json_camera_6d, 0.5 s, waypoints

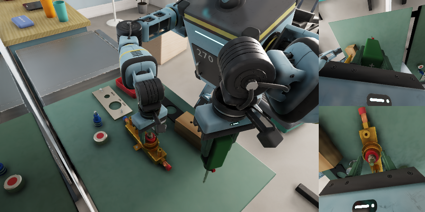R -34 106 743, -2 71 70, -79 41 -45, 53. L 125 91 456, -1 72 70, -96 19 -20, 42. Base. Camera 1517, 2 -72 -69
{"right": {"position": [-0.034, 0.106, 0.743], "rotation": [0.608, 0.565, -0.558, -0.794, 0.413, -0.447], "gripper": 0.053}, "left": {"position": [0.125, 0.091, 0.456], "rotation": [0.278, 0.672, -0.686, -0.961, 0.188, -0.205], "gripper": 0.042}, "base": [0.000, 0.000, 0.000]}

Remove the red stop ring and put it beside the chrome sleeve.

{"right": {"position": [-0.034, 0.108, 0.745], "rotation": [0.607, 0.565, -0.559, -0.795, 0.410, -0.448], "gripper": 0.029}, "left": {"position": [0.125, 0.092, 0.456], "rotation": [0.278, 0.672, -0.686, -0.961, 0.188, -0.205], "gripper": 0.030}, "base": [0.000, 0.000, 0.000]}
